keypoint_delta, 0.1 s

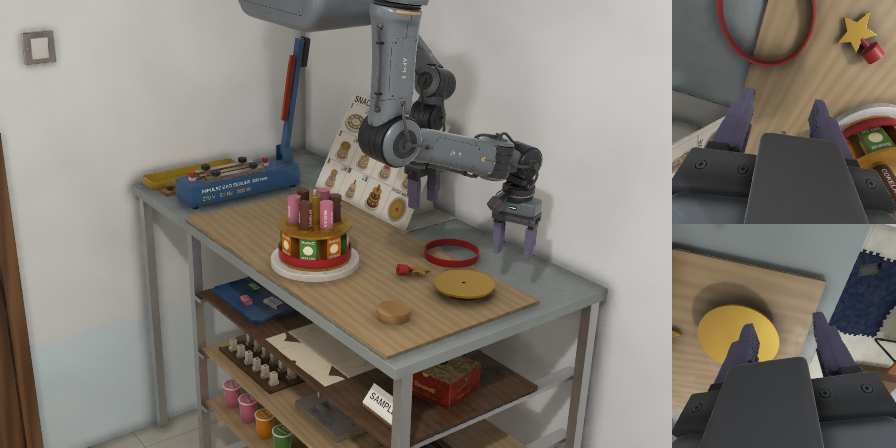R 396 817 1842, 0 100 0, 84 0 -54, 60. L 216 785 2063, 0 100 0, -69 0 -72, 60. Base. Camera 935, 0 38 92, 100 -1 0

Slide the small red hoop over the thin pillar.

R482513547488500470512501533 L517535535497500505507499495 B500500500
